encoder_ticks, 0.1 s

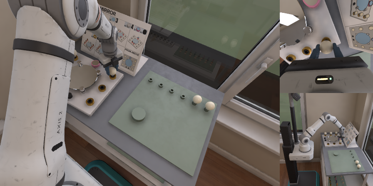R joints -28 47 89 0 44 133, 594 285 81, 1 0 -100, 96 -26 1, 43. Torso joints 480. Base. Camera 205 -106 671, 50 26 -82, 56 -82 8
1728,2586,3057,2048,2544,3567,43,480,0,0,2048

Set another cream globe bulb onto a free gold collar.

1727,2589,3059,2045,2539,3869,34,480,0,0,2048
